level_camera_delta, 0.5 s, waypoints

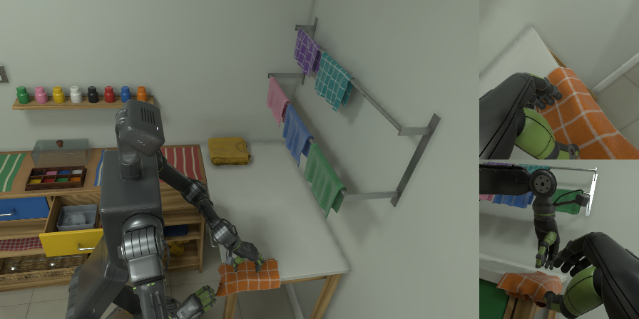R -15 1183 727, 55 39 73, 49 -87 10, 37, tips 15 21 124, 21 73 125, 4 73 125, -13 73 122, -28 75 109. L 141 1171 836, 1 100 0, -99 1 -10, 69, tips 15 -5 124, 21 -89 125, 4 -89 125, -13 -89 122, -27 -92 108. Base. Camera 1383, 6 60 79, 100 -10 0

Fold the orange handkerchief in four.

R500501501500500500499t500500500i500500500m500501500r500501500l500501500 L501507498500499500499t500500500i500501500m500501500r500500500l500500500 B500500500
